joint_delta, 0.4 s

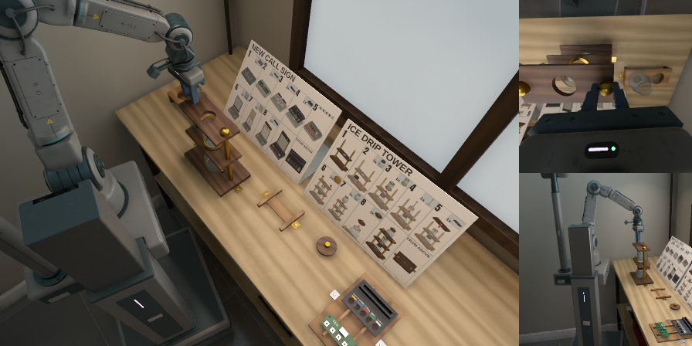R joints 3 19 -73 121 22 55 164, 217 -352 281, 0 -1 -100, 95 30 0, 26. Torso joints 569. Base. Camera -584 -202 1095, 49 -23 -84, -43 -90 -1

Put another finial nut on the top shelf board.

R537482551498476488361515 B500500500
